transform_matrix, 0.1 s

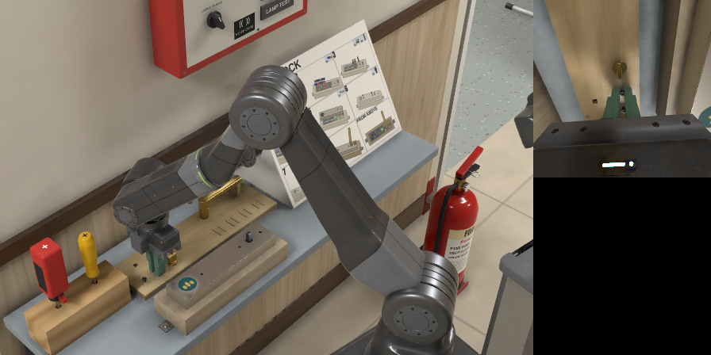R 524 260 31, 0 0 -100, -98 -18 0, 8. Base. Camera -528 785 1204, 62 -47 -63, -60 -80 1
matrix: 0.177 -0.984 -0.001 0.524 -0.984 -0.177 -0.004 0.260 0.004 0.001 -1.000 0.031; gripper: 0.008
base: 0.000 0.000 0.000

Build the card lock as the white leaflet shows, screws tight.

matrix: 0.176 -0.984 -0.001 0.525 -0.984 -0.176 -0.004 0.260 0.004 0.001 -1.000 0.035; gripper: 0.000
